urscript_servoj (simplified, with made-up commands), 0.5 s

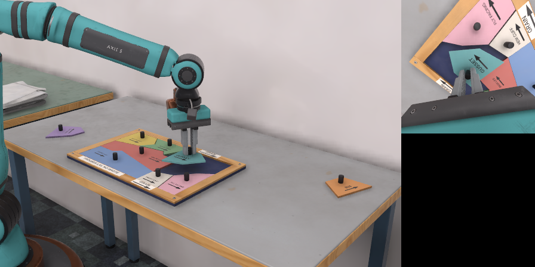R joints 62 2 108 0 70 -112, 344 -525 63, 0 0 -100, -77 64 0, 13. Camera -720 -1169 586, 81 46 -36, 50 -87 0
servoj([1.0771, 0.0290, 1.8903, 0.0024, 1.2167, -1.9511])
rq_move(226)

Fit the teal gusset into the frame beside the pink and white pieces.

servoj([1.0894, 0.0047, 1.9552, 0.0020, 1.1770, -1.9197])
rq_move(255)
